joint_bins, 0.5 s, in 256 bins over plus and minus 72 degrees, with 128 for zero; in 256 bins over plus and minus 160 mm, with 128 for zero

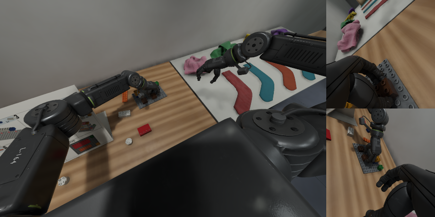R joints 62 110 -68 127 112 -47 -29, 356 -374 192, 0 0 -100, 77 64 0, 44, tips 13 11 104, 20 68 105, 5 68 105, -8 34 55, -18 33 50. L joints 73 1 -95 65 94 -44 -27, 499 -160 28, -1 0 -100, -9 100 0, 26, tips 13 -19 104, 20 -58 105, 5 -58 104, -9 -35 47, -18 -35 43. Torso joints 667. Base. Camera 111 -32 560, 45 -22 -86, -45 -90 0

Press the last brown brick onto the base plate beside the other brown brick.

128 128 128 128 128 128 128 139 128 128 128 128 128 128 128 128 128 128 128 128 128 128 128 126 127 128 126 128 128 126 35 129 122 124 128 131 127 128 131 127 128 127 128 128 128 128 128 128 128 128
